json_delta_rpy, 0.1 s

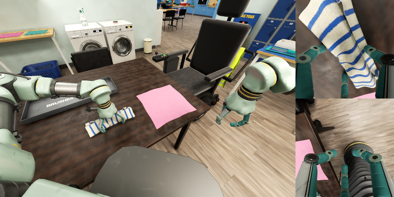R 449 -271 131, 0 0 -100, -100 1 0, 46, tips 0 -31 146, 27 15 147, -27 15 147. L 402 286 17, 3 3 -100, 73 68 4, 108, tips 0 62 146, 54 -31 147, -54 -31 147. Base. Camera 106 17 535, 70 14 -70, 20 -98 0

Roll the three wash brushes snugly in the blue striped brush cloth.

{"left": {"grip": 0.71, "thumb": {"thumb_x": 0.0, "thumb_y": -7.4, "thumb_z": -0.7}, "index": {"index_x": -3.3, "index_y": 2.2, "index_z": 0.0}, "middle": {"middle_x": 2.3, "middle_y": 1.2, "middle_z": 0.0}}}
